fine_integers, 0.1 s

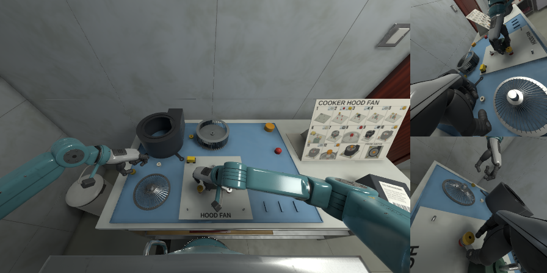R 356 9 847, 0 1 -100, 62 78 1, 18, tips 15 24 124, 15 70 125, 7 43 74. L 399 273 903, 0 0 -100, -63 78 0, 16, tips 17 -25 107, 17 -69 108, 6 -44 74. Base. Head 0 49. Camera 132 -1 1404, 66 0 -75, 0 -100 0
35606,930,84740,-10322,-29671,-85,1786,1547,2375,12445,1539,6998,12546,652,4325,7449,39868,27305,90270,10466,-29590,24,1640,1717,-2479,10686,1708,-6874,10794,635,-4365,7396,0,0,0,-1,8505

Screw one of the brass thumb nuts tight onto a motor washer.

34108,3329,84740,-10339,-29675,-72,1720,1561,2367,12441,1530,6912,12534,647,4333,7380,39830,27354,90278,10466,-29593,35,1638,1646,-2536,10684,1706,-6878,10789,636,-4349,7324,-9,1,3,-28,8524
